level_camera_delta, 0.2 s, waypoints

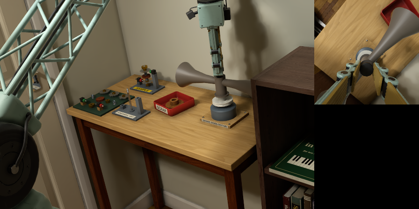R 120 587 1510, -1 100 0, 18 0 98, 34. Camera 794, -7 42 91, 99 17 0

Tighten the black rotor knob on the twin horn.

R503500500500542499494
